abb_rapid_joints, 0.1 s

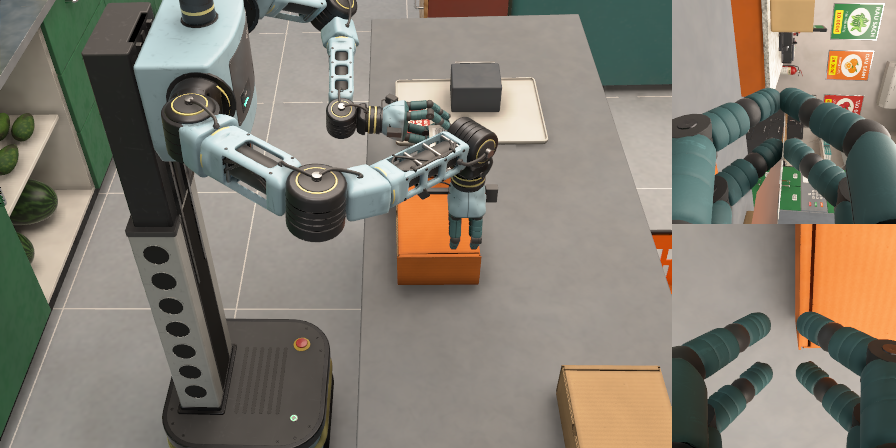R joints 86 44 -92 86 88 -85 -48, 533 -223 1008, -1 0 -100, 0 100 0, 15, tips 18 -16 131, 19 16 131, -19 16 131, -19 -16 131. L joints 57 41 -105 119 -38 -87 -73, 510 115 1019, 100 1 -7, 7 -1 100, 0, tips 19 4 131, 19 -9 131, -19 -7 131, -19 6 131. Torso joints 783. Base. Camera 420 -1313 2070, -8 72 -68, 100 6 -5
T_ROB_R: MoveAbsJ [86.5,43.6,-92.2,85.5,87.9,-85.2,-47.9], vmax, fine, tool0;
T_ROB_R: g_MoveTo 14.8;
T_ROB_R: Set_thumb [18.3,-15.5,131.3];
T_ROB_R: Set_index [18.6,15.5,131.1];
T_ROB_R: Set_middle [-18.6,15.8,131.1];
T_ROB_R: Set_ring [-18.6,-15.7,130.9];
T_ROB_L: MoveAbsJ [57.5,41.3,-105.3,119.1,-37.6,-87.2,-73.3], vmax, fine, tool0;
T_ROB_L: g_MoveTo 0.0;
T_ROB_L: Set_thumb [18.9,3.9,130.7];
T_ROB_L: Set_index [18.6,-9.1,130.6];
T_ROB_L: Set_middle [-18.6,-6.9,130.8];
T_ROB_L: Set_ring [-18.6,6.2,130.8];
Set_torso [782.9];
Set_base [0.0,0.0,0.0];

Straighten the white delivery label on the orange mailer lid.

T_ROB_R: g_MoveTo 15.7;
T_ROB_R: Set_thumb [18.4,-15.7,131.3];
T_ROB_R: Set_index [18.6,16.5,131.3];
T_ROB_R: Set_middle [-18.6,16.1,131.2];
T_ROB_R: Set_ring [-18.6,-16.5,131.2];
T_ROB_L: MoveAbsJ [54.7,28.0,-104.0,113.5,-37.7,-94.2,-77.4], vmax, fine, tool0;
T_ROB_L: Set_thumb [18.9,1.8,129.8];
T_ROB_L: Set_index [18.6,-5.7,128.5];
T_ROB_L: Set_middle [-18.6,-2.9,129.2];
T_ROB_L: Set_ring [-18.6,1.5,129.0];
